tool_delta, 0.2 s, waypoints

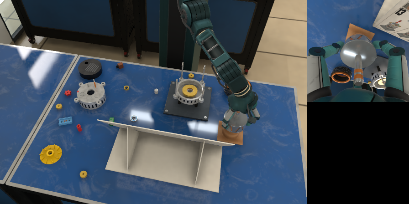R 304 884 626, 0 100 0, -93 0 37, 80, tips 0 -47 152, 43 25 152, -41 24 152. Base. Camera 981, -1 78 63, 100 1 0

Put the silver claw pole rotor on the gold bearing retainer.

R500501493500500500485t500540485i450471473m548472474 B500500500
